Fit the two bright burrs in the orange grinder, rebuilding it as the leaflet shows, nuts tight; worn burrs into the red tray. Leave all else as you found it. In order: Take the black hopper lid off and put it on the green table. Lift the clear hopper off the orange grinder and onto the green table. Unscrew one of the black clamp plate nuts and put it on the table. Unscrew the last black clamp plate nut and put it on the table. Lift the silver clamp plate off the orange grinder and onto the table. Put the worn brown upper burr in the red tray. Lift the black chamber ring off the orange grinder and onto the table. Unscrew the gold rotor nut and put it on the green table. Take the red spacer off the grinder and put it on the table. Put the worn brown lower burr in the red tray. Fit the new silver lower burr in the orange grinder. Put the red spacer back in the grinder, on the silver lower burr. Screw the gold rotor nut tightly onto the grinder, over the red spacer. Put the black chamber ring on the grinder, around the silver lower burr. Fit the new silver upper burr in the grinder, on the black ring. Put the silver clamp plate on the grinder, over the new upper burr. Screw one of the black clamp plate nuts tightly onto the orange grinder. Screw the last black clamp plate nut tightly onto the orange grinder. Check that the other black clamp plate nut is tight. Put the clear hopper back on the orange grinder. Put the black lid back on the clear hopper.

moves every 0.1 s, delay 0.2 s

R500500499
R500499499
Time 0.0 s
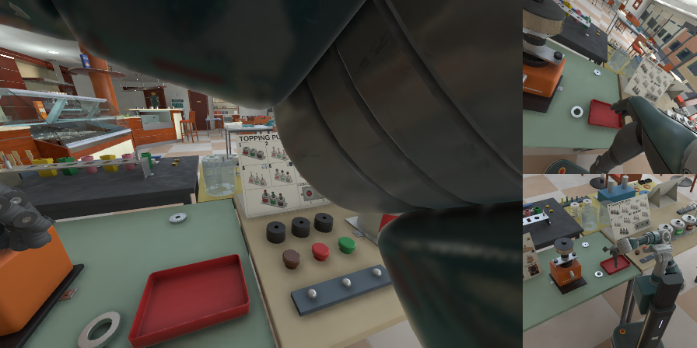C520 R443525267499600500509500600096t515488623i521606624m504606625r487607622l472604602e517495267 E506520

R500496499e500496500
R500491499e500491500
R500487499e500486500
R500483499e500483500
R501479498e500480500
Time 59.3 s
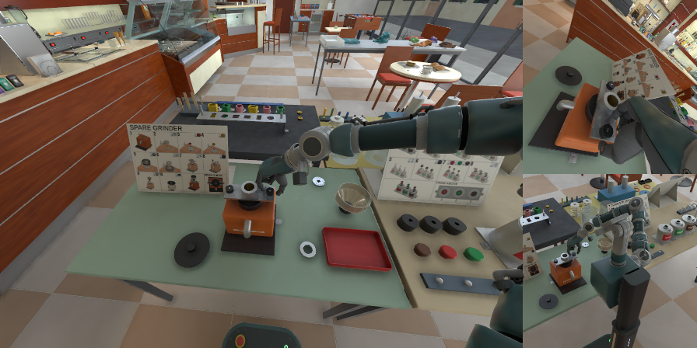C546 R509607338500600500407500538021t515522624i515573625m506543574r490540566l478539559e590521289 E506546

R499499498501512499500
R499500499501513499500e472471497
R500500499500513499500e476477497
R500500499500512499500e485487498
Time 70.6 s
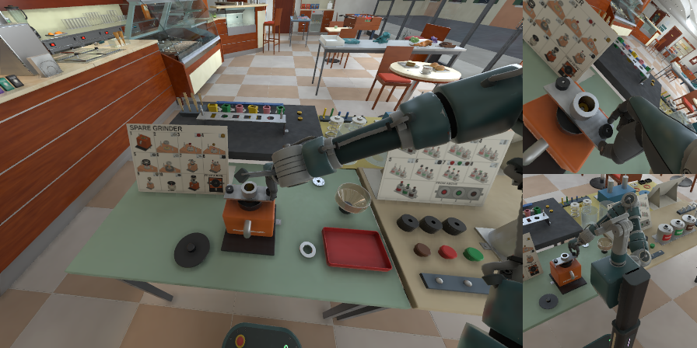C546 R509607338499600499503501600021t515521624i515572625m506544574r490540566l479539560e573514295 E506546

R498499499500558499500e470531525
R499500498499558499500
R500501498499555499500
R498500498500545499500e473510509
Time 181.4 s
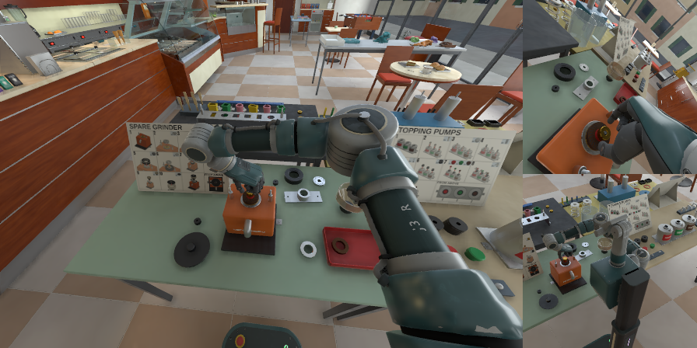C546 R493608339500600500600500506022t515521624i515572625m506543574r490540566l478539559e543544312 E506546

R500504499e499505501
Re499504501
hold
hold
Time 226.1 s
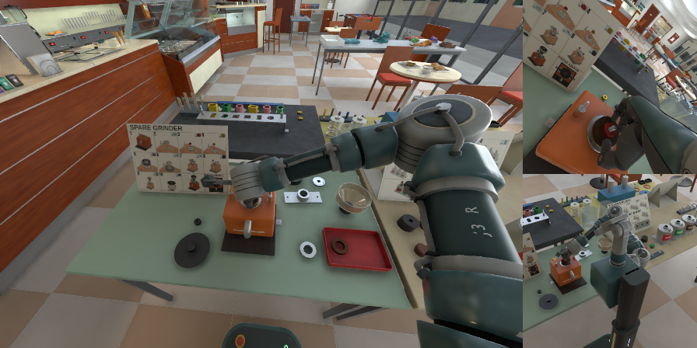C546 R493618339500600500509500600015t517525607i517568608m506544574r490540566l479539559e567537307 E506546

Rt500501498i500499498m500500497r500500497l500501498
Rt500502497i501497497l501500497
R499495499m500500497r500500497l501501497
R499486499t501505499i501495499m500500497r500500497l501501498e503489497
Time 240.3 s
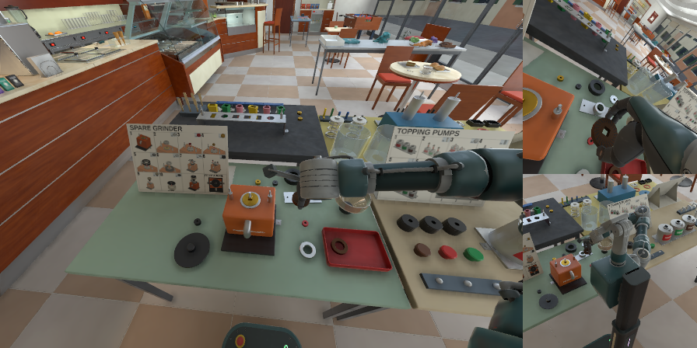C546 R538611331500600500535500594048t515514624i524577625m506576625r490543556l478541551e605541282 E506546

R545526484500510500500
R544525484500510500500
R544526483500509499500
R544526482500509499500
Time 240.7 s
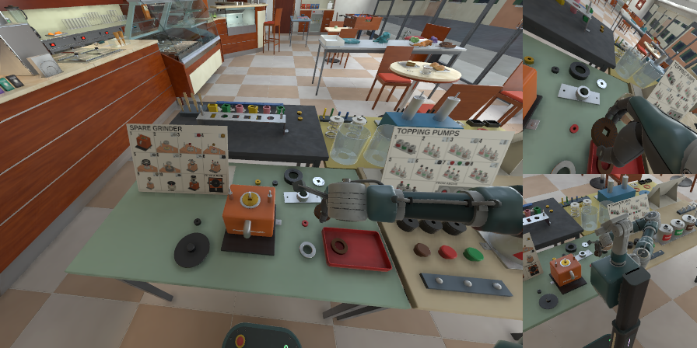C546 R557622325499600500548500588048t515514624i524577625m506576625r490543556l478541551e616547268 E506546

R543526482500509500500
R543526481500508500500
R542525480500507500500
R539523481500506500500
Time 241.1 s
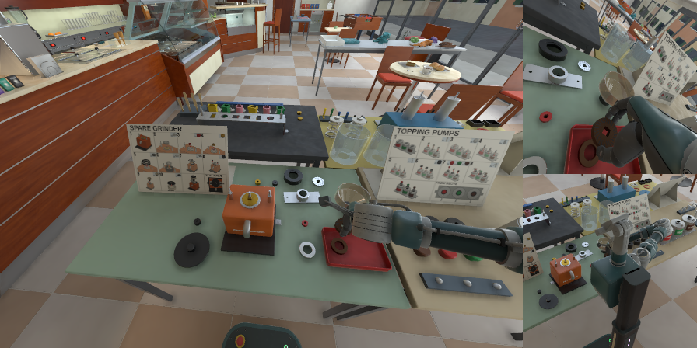C546 R575634317500600500558500581048t515514624i524577625m506576625r490543556l478541551e623554252 E506546

R533520483500505500500
R523514487500504499500e503508474
R515509492
R507504496
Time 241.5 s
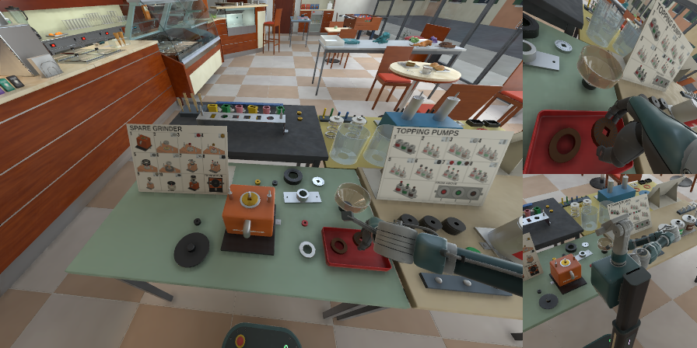C546 R589642311500600500564500577048t515514624i524577625m506576625r490543556l478541551e626557238 E506546

hold
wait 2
R499499498
R499500497
R499501496
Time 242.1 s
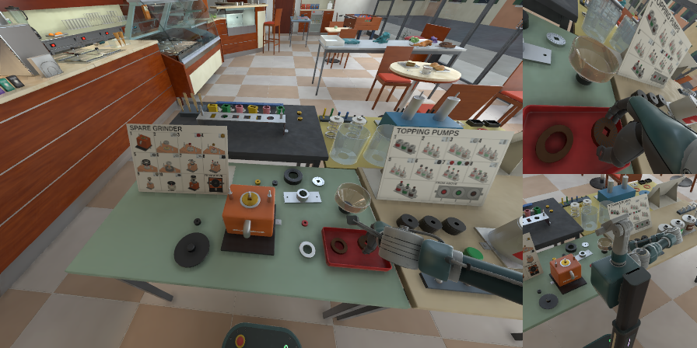C546 R592644310500600500565500576048t515514624i524577625m506576625r490543556l478541551e626558236 E506546

R499501497
R500502498
R500503499
R499504499
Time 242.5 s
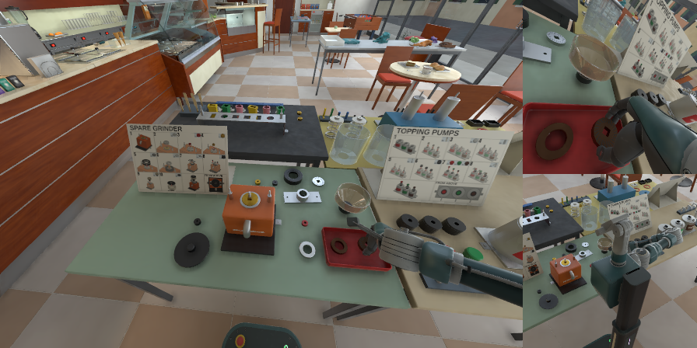C546 R592644309500600500564500576048t515514624i524577625m506576625r490543556l478541551e626558236 E506546

R499504499
R499504499
R499504499
R498504500
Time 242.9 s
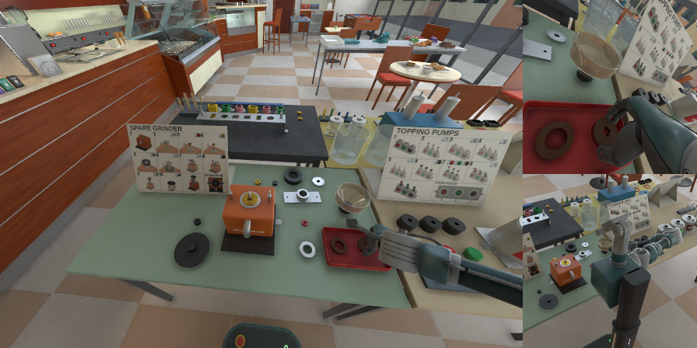C546 R592647309500600500565500576048t515514624i524577625m506576625r490543556l478541551e626559237 E506546

R499504500
R499504499t503523496i498488498
R499504499
R499504499
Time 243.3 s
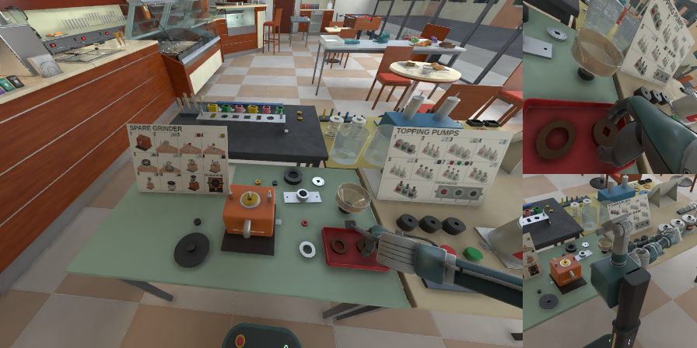C546 R592649309500600500564500576048t515514624i524577625m506576625r490543556l478541551e626559238 E506546

R499504499
R499504499
R499504500
R499504500
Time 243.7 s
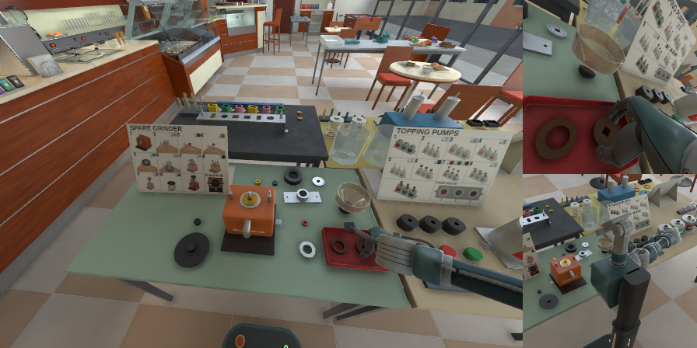C546 R592651309500600500564500576048t516514624i524578625m506576625r490543556l478541551e625560239 E506546

R499504499
R499504499
R499499499
Rt501523496m501491498
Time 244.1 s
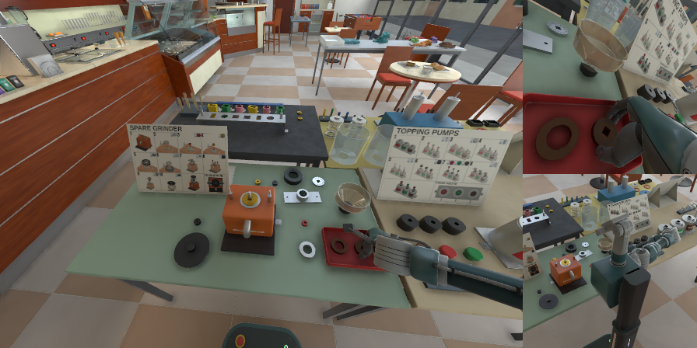C546 R592653309501600500564500577048t516514624i523577625m506576625r490543556l478541551e625561240 E506546

hold
hold
hold
hold
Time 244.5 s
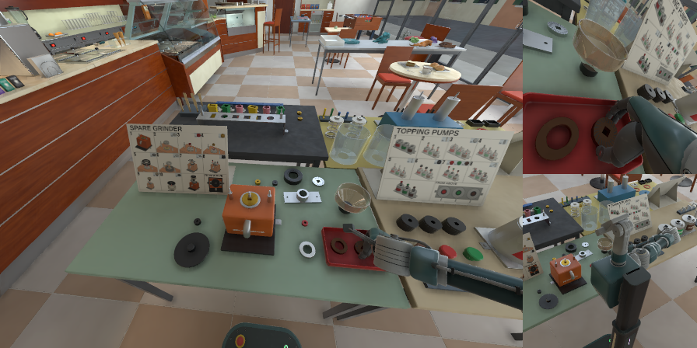C546 R592653309500600500564500576048t516513624i523577625m506576625r490543556l478541551e625561240 E506546

Rt500522497
R499500499500501501500t500510499i499494499m500496499
R499500499500502501500t501500500i500501500m500500501
R499499499500501500500t501499500m500501500
R499498499500499500500t501499500i500502500m500502500
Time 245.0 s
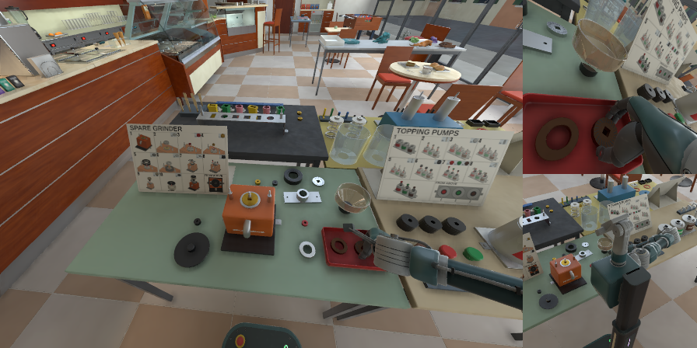C546 R592653309500600500565500576050t515512624i524578625m506577625r490543556l478541551e625561240 E506546

R498489499t500498500i500502500m500502499
R498477500t500497500i500503500m500503500
R497463506500499499500t500492500i500509500m500510500r500499502l501498502
R496454514500498499500t500494500m500510500r500498506l500498505
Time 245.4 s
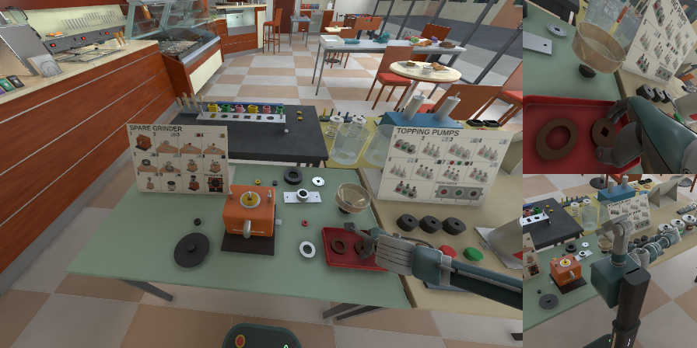C546 R592648309500600500565500576055t516510624i524581625m506579625r490543556l478541551e626559238 E506546

R492452524500496500500t499496500r500498504l500499504
R490455531500494500500m500503500r500497504l500499506
R488464538500492500500r500498503
R487473543500491500500r500499503l501500504
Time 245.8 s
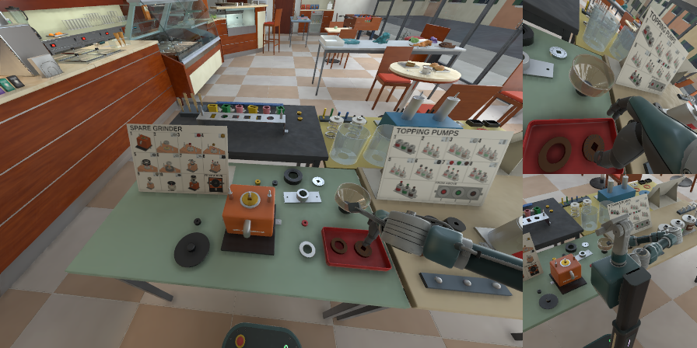C545 R590632316500600500562500579069t515504624i524588625m506589625r490541561l478540555e626557236 E506546

R485485549500489500500r500500502l501500502
R484493553500487500500r500500502
R483498554500486500500r500500502
R483499554501486500500
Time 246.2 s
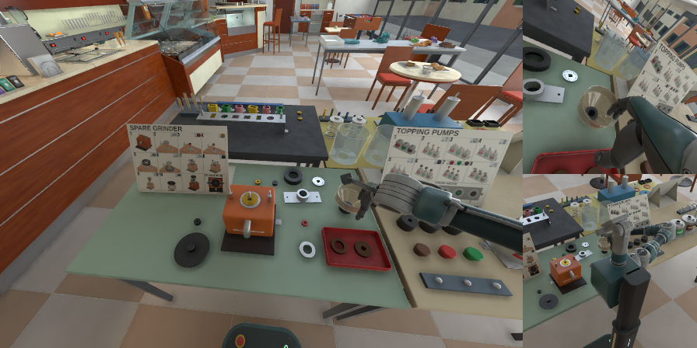C546 R584623337500600499548501588070t515504624i524589625m506589625r490539564l479539559e623555253 E506546

R483500554501486500500r500501501
R484503554501486500500
R484511552501487500500
R485520549501488500500
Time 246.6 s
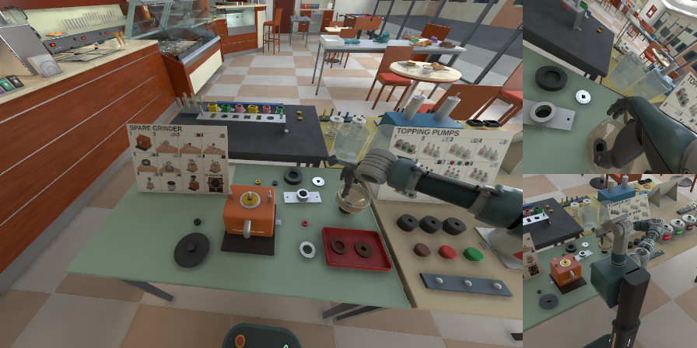C546 R578623360500600499530501596070t515504624i524589625m506589625r490540566l479539559e615555269 E506546

R487531544501490500500e471502539
R488538539502492500500e469505537
R490537534502494499500
R491535528501495500500
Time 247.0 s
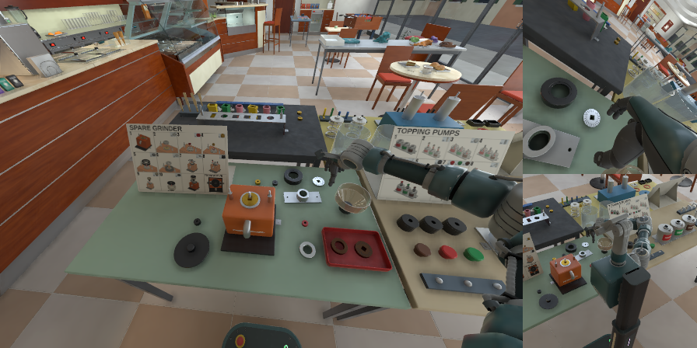C546 R572634379500600499515501599070t515504624i524589625m506589625r490540566l479539559e604557285 E506546

R494526520501497500500
R496517513501498500500
R498508505
R499503501
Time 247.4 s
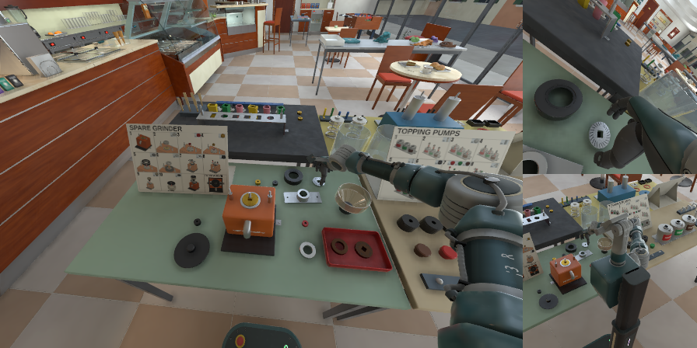C546 R570645388500600499510501600070t515504624i524589625m506589625r490540566l479539559e595564292 E506546

hold
hold
hold
R500500498
R502501497
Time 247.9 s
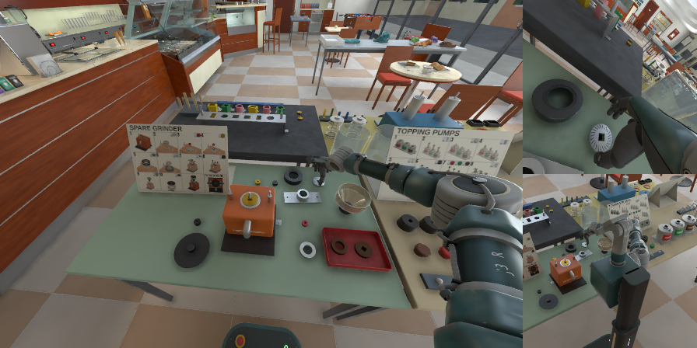C546 R570646389500600500509500600070t515504624i524589625m506589625r490540566l479539559e594565293 E506546

R503501496
R502501496
R500502497
R500504498
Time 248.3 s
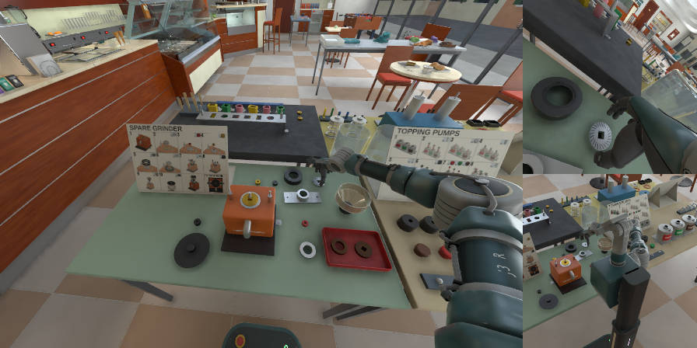C546 R571647388500600500509500600070t515504624i524589625m506589625r490540566l479539559e595565292 E506546

R499505499
R499504499
R499504499
R499505499
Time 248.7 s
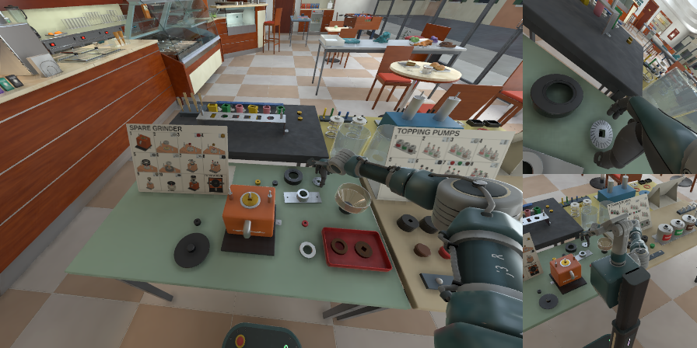C546 R571649388500600500509500600070t515504624i524589625m506589625r490540566l479539559e595566292 E506546

R498505499
R498505499
R499504499
R499504499
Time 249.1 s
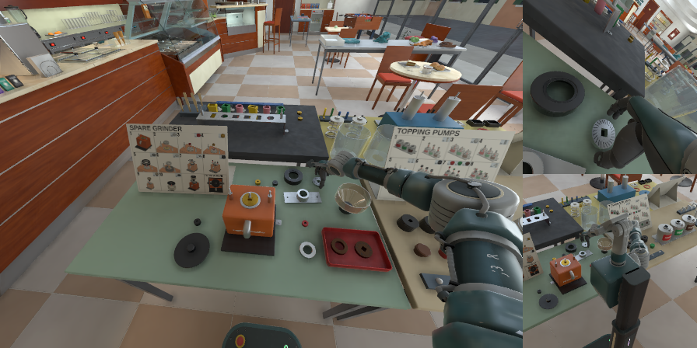C546 R571651388500600500509500600070t515504624i524589625m506589625r490540566l479539559e594568293 E506546

R499504499
R499505498
R499505498
R499505498
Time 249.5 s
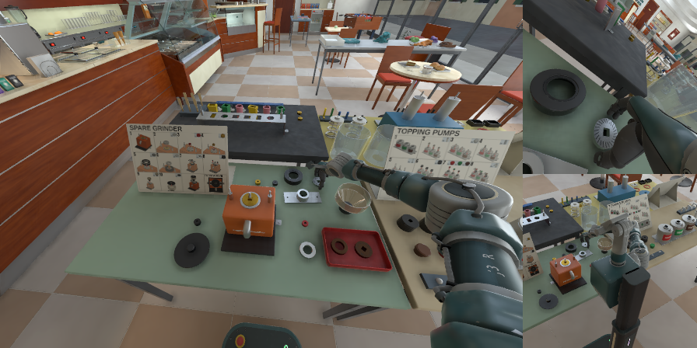C546 R571653388500600500509500600070t515504624i524589625m506589625r490540566l479539559e594569293 E506546

R499499499
hold
hold
hold
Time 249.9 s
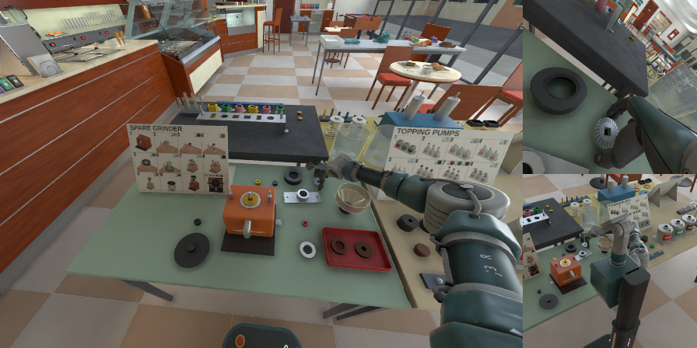C546 R571654388500600500509500600070t515504624i524589625m506589625r490540566l479539559e593570293 E506546

R499499498
hold
Rt500501500i500497500m500498500
Rt500507500i500491500m500493500
Rt500512500i500487500m500488500
Rt500511500i500489500m500488500
Rt500510500i500495500m500495500
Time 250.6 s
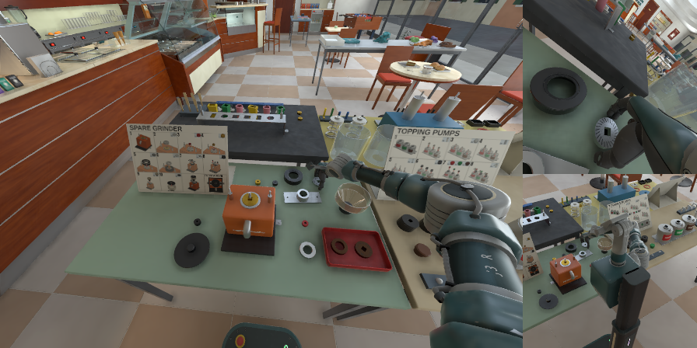C546 R571654388500600500509500600062t515507625i524583625m506585625r490540566l479539559e593569293 E506546

Rt500499500i499500500m499500500
Rt501506499i499497500m500498499l500500499
R499499499t501514498i499492499m500493498r500500497l500500498
R499498499t502522497i499488499m500489498l501500497
R499492499m500490498r500500497
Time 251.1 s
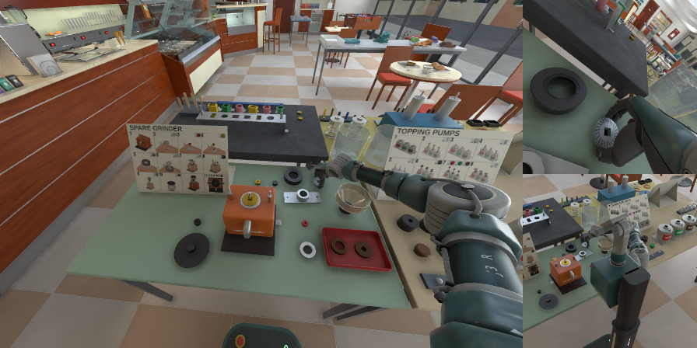C546 R571654388500600500509500600050t515513624i523579625m506578625r490540565l479539559e593569293 E506546

R498483498t501523496i499487498m500489498r500500497l501501497
R495472496r500500497
R490464493r500500497l500500498
R480462487500502499500r500500497l500500498
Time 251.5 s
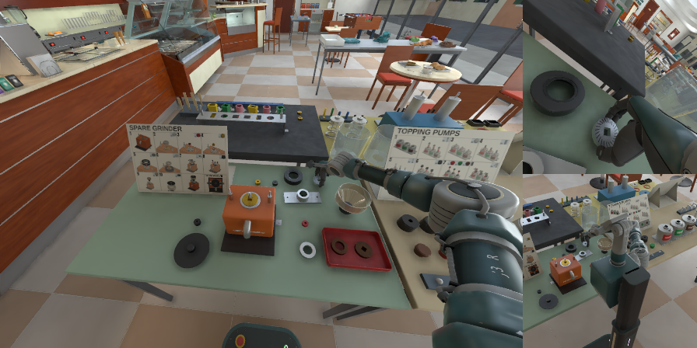C546 R570648387500600500509500600049t515514624i524578625m506577625r490540561l479540555e595567291 E506546

R469465481500503500500e507480496
R462469476500504500500r500501498l500501498e504482498
R461470475499504500500e501483500
R460471474499505500500
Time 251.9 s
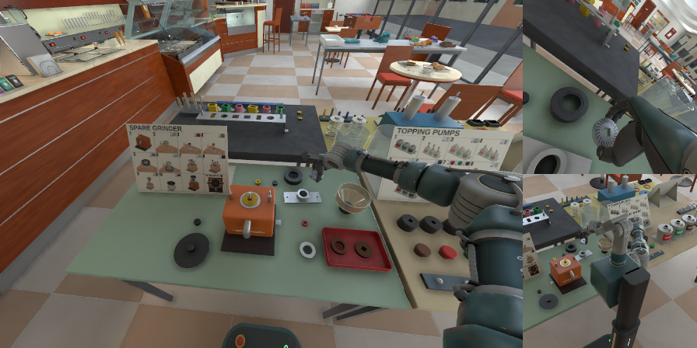C546 R560634381500600501513499599049t514514624i524578625m506577625r491540558l479540553e599559290 E506546

R460471474499505500500r499501499l500501499
R459471474500506500500
R459470474500506499500
R459470474499506499500r500501499l500501499e486483511
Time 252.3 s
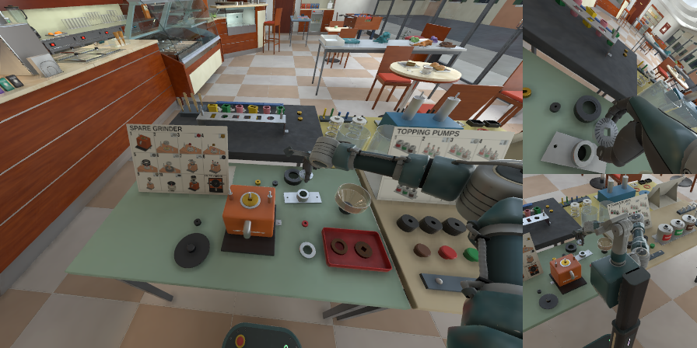C546 R544623371500600501521499598049t514514624i524577625m506577625r490541557l479541552e598554291 E506546

R460471474499506500500e482483513
R460471474499506500500e481484513
R460471474499506500500e478485514
R459472474500506500500e474485515
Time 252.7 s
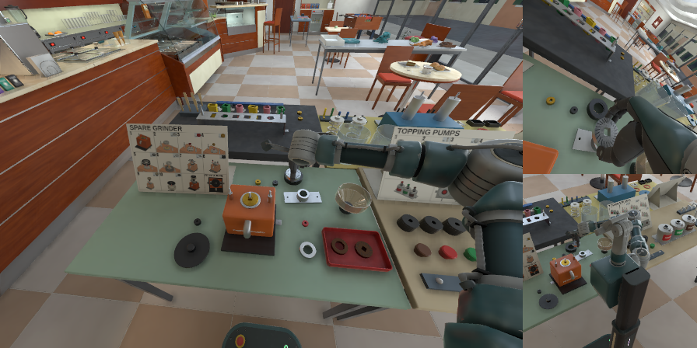C546 R528611361500600500529500596049t514514624i524577625m506577625r490542556l478542551e592547296 E506546

R458475473500506500500e472486515
R456479472499505499500e468487516
R455486472499505499500e463491517
R456492472500505500500e461495516
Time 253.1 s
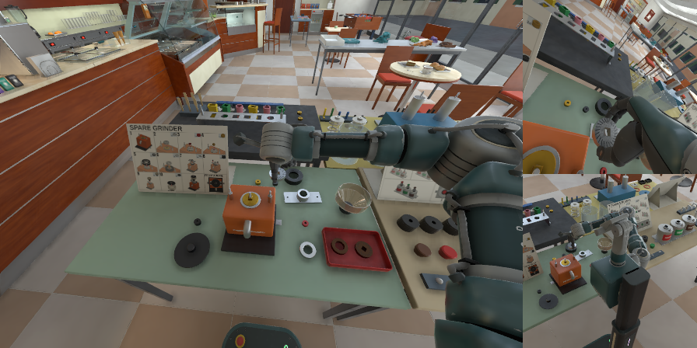C546 R512601350500600500537500593049t514514624i524577625m506577625r490542556l478542551e580541302 E506546

R460496474500505500500
R469504479
R479513486499502500500
R489517492
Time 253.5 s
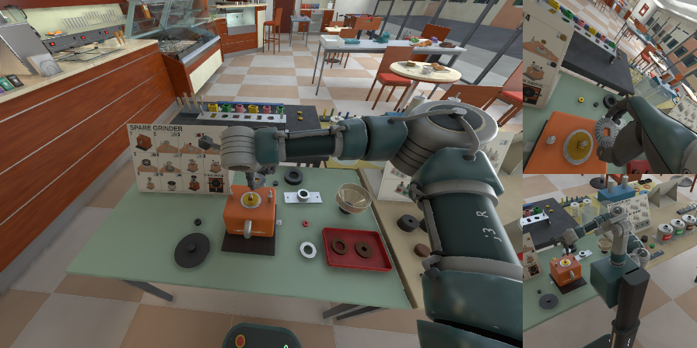C546 R496599340500600501543499590049t514514624i524577625m506577625r490542556l478542551e566540308 E506546

R495516497
R498510498
R499504499
hold
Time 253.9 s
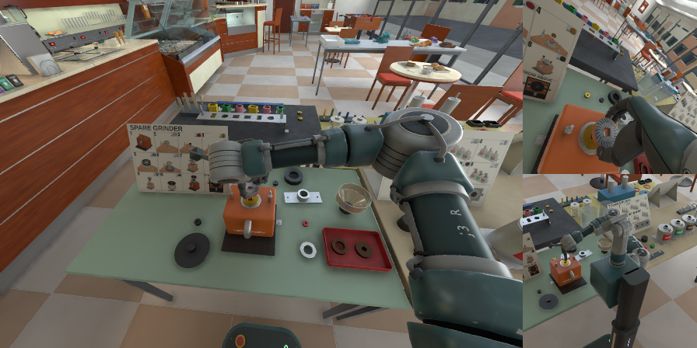C546 R493606339500600500544500590049t514514624i524577625m506577625r490542556l478542551e563544309 E506546

hold
R499499499
hold
R499500500
R499502500
R499503500
R498504499
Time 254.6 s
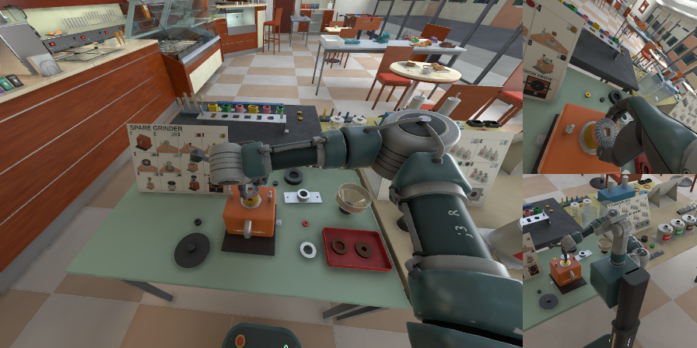C546 R493606339500600500544500590049t514514624i524577625m506577625r490542556l478542551e563544309 E506546

R498504499t503522496r500501499
R499505499
R499504499
R499504499
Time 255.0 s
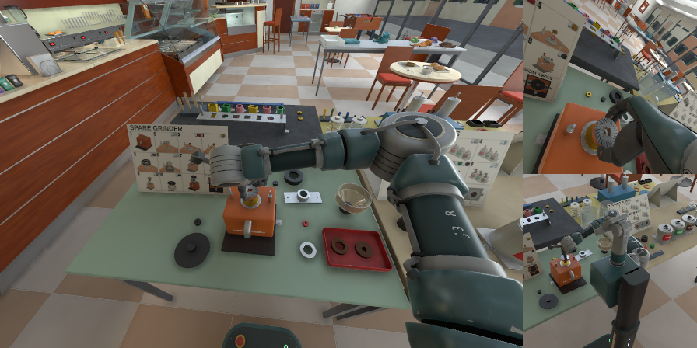C546 R493608339500600500544500590049t515514624i524577625m506577625r490542556l478542551e563546309 E506546

R499504499
R499505499
R499505499e500499500
R499505499
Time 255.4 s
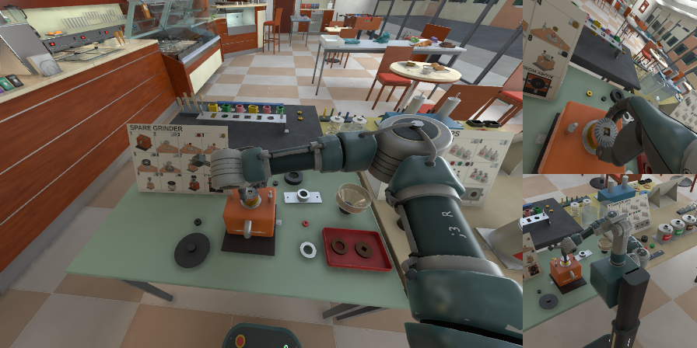C546 R493610339500600500544500590049t516514624i524577625m506577625r490543556l478542551e563547309 E506546

R499504499t500523496
R499504499
R499504499
R499504499
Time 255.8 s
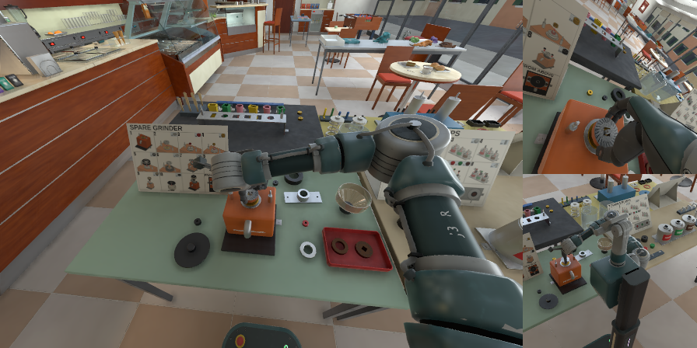C546 R493612339500600500544500590049t515514624i524577625m506577625r490543556l478542551e562547310 E506546

R499504499
R499505499
R499505499
R499504499
